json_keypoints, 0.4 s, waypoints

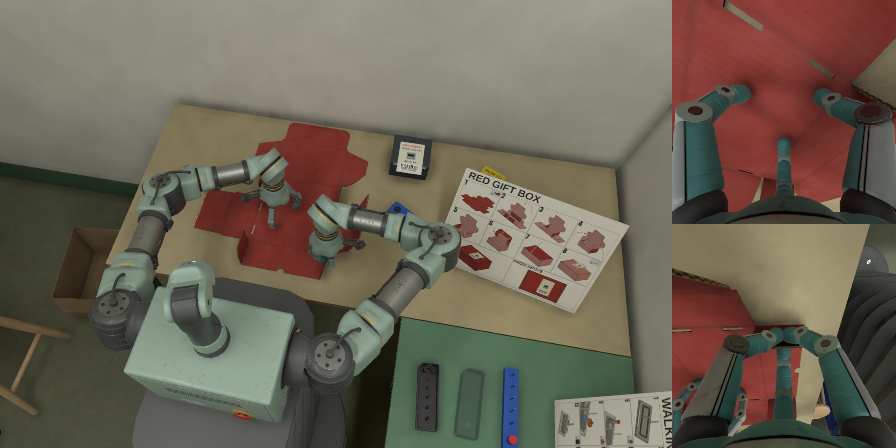R 399 -129 823, -6 0 -100, -87 49 6, 1, tips 0 -9 146, 7 2 146, -9 5 147. L 551 55 777, 0 -1 -100, 49 87 0, 81, tips 0 46 146, 45 -24 146, -42 -24 146. Base. Camera -200 -277 2163, 47 10 -88, 21 -98 0
{"right": {"points": [407.1, -128.9, 942.9, 408.6, -134.1, 822.6, 390.2, -123.6, 823.8], "thumb": [0.0, -8.8, 146.0], "index": [6.7, 2.3, 145.9], "middle": [-8.8, 4.9, 146.8]}, "left": {"points": [551.1, 55.4, 897.0, 576.2, 98.7, 776.8, 526.3, 11.0, 777.2], "thumb": [0.0, 45.8, 146.5], "index": [45.0, -23.6, 145.8], "middle": [-42.4, -24.1, 146.2]}, "base": [0.0, 0.0, 0.000]}

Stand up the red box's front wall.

{"right": {"points": [407.7, -126.7, 942.6, 408.5, -131.7, 822.3, 391.2, -121.8, 823.4], "thumb": [0.0, 2.6, 139.4], "index": [-8.6, -3.4, 136.6], "middle": [8.4, -5.3, 135.5]}, "left": {"points": [550.2, 57.0, 884.5, 575.6, 102.0, 764.6, 524.8, 12.4, 764.5], "thumb": [0.0, 49.6, 147.1], "index": [42.1, -24.3, 146.8], "middle": [-42.2, -24.5, 146.9]}}
